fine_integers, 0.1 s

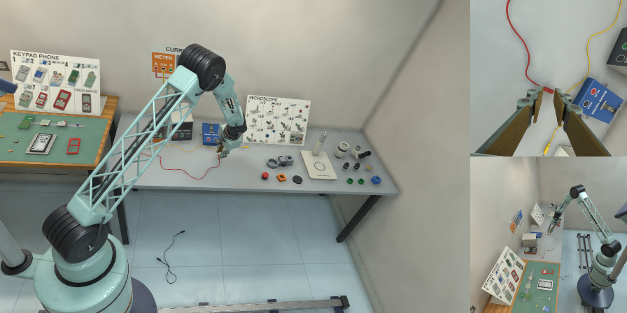R 807 -389 788, 33 15 -93, 77 54 35, 26. Base. Camera -419 -396 1940, 73 -5 -69, 10 -98 17
80679,-38929,78766,13462,25494,4212,2591,0,0,0

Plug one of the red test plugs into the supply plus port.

80456,-38946,78766,16250,23570,5289,2591,0,-6,-3
